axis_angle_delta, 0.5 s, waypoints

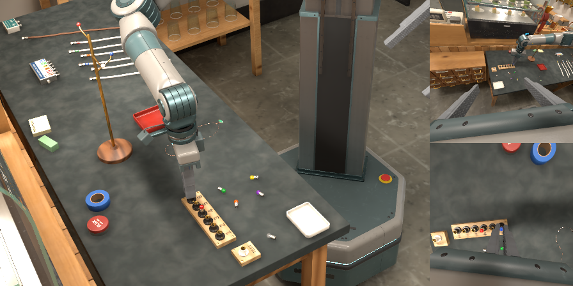R 687 -250 846, 1 0 -100, -86 -51 -1, 10. L 624 214 1206, 28 -68 -68, -77 -58 26, 128. Camera 1711 186 1898, -73 -26 -64, -27 96 -8

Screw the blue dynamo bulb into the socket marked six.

right position: 0.0 0.0 0.0; rotation: 0.01 0.01 -1.00 70.7; gripper: 0.7
left position: 0.0 0.0 0.0; rotation: 0.27 -0.95 0.17 0.1
